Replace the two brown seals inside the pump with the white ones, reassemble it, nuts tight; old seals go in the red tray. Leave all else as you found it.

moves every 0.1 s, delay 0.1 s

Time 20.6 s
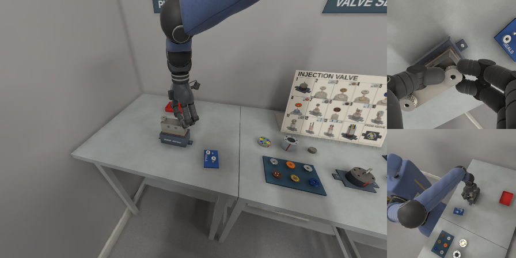C541 R487591368500600499572500431014t500480658i515516659m485517660e579454325 E503540

R498499497501450500500t500506497m500494497
R499499498500449500500e490489490
R499499498500449500500
R499499497501450500500
R499499498501450500500e489489489
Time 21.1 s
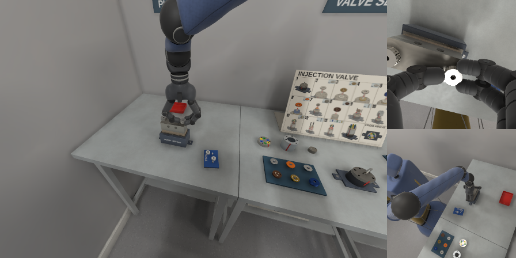C541 R487591367500600500599500517013t500480658i515516659m485517660e573448319 E503540

R500499498500450500500
R500498498500449500500e487489488
R500499498500449500500
R500499498500450500500
R500499498500450500500e487491489
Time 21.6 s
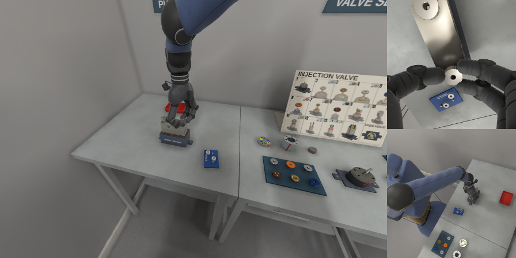C541 R487591367500600500553500585014t500480658i515516659m485517660e567442313 E503540

R500499499500452500500
R500499499500469500500
R500499499500488500500
Rt500505498i500497499m500495498
Rt500504498i500498499m500496498
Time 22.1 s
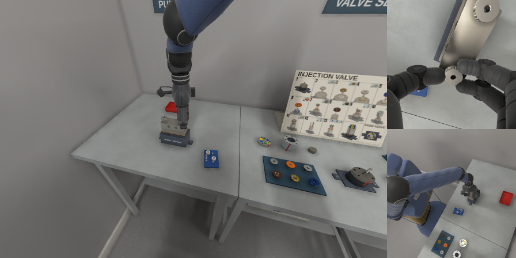C541 R487591367500600500491500600013t500480658i515516659m485517660e562439309 E503540

hold
R499499499500501500500t500502499i500499499m500498499
R499499499500504500500t500499500i500501500m500501500
R499499499500511500500t500498500i500502500m500502500
R499499499500520500500t500497500i500503500m500503500
R499499499500533500500t500496500i500504500m500504500e521517520
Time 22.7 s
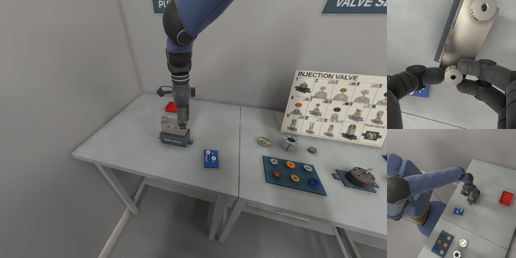C541 R487591367500600500502500600017t500479658i515518660m485519660e564440310 E503540

R498499499500544500500i500504500
R499500500500550500500
R498499500500552500500i500502500
R497499499500552500500m500501500
R498499500500551499500e509513514
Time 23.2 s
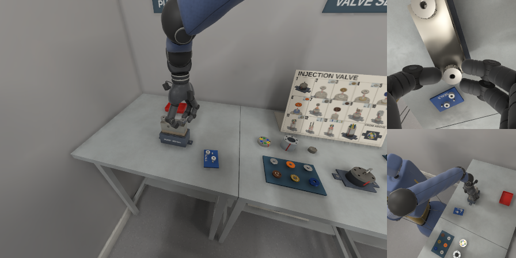C541 R487590367500600500576501565025t500475658i515523660m485523660e574448320 E503540

R499499500500551499500
R498499500500551500500e509512513
R499499500500552500500
R499499500500552500500
R499500500500551500500e509515512
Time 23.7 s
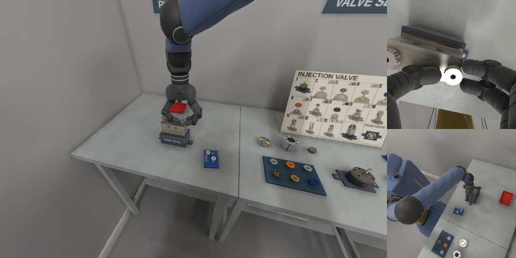C541 R487591367500600499599500485025t500475658i515523660m485523660e578454325 E503540

R499499500500551500500
R500499499500551499500
R500499499500551499500e508513511
R500500500500550500500
R499499499500549500500e507512509
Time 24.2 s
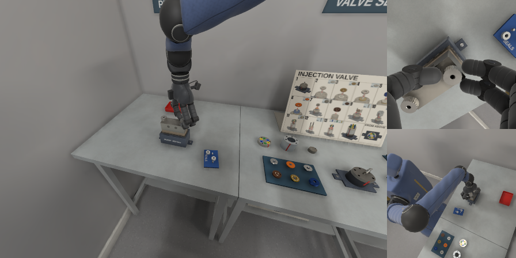C541 R487591368500600500546500411025t500475658i515523660m485523660e583461331 E503540

R500499499500548500500
R500499499500548500500
R500499499500549500500e507513509
R500499498500549500500
R499499498500548499500e504511508
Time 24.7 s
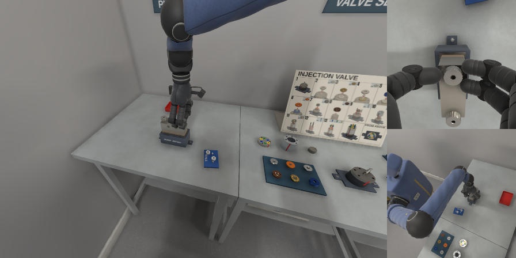C541 R487590368499600500451500413025t500475658i515523660m485523660e588468336 E503540

R499499498500546500500e501504503
R499500498500546500500e501503502
R500499498500548500500
R500499498499548500500e505512508
R499499499500548500500
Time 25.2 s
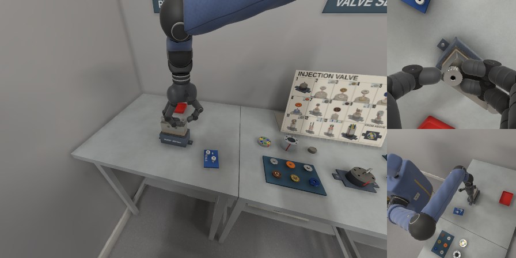C541 R488590367500600500402500482025t500475658i515523660m485523660e590472338 E503540

R498499498500549500500e504512508
R498499498500549500500
R499499498500549500500e504511507
R499499498500549500500
R498499498500549500500e503511507
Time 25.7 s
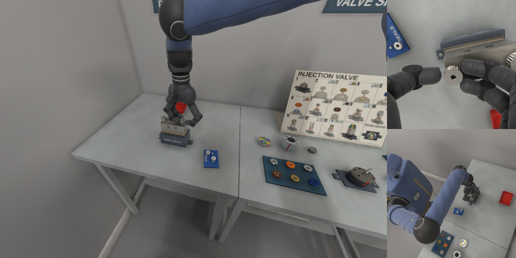C541 R488591367500600500425500566025t500475658i515523660m485523660e591478342 E503540

R498499499500545500500
R498499499500527500500
R499500499500509500500
hold
hold
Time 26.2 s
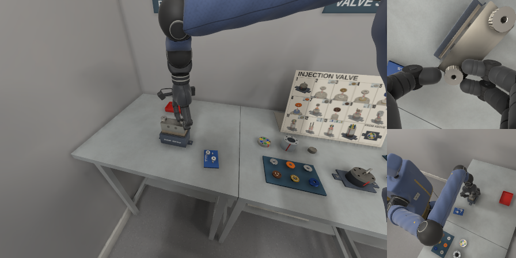C541 R487591367500600500468500595025t500475658i515523660m485523660e592481344 E503540

R499498499500498499500t500505501i500496501m500495500e498494496
R499499499500496499500e496488493
R499499499500491500500t500505500i500495500m500495499e496484490
R499498499500486500500t500501500i500499500m500499500
R500498499500477500500t500505496i500495497m500495497e499492494
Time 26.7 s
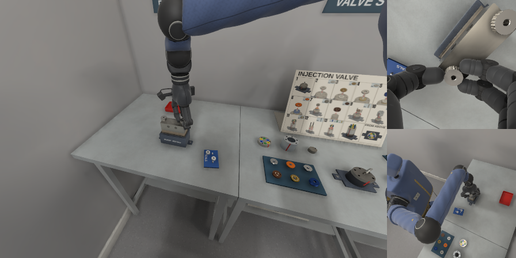C541 R487591367500600500459500591017t500479659i515519661m485519660e590474340 E503540

R500499499500467500500t500511493i500490495m500490495
R499499499500458500500t500516490i500486492m500486492e499492494
R499498500500453500500i500486493m500486493
R499498500500453500500t500517491i500485493m500485493e498490493
R499497500500455500500t500516491i500487494e500496498
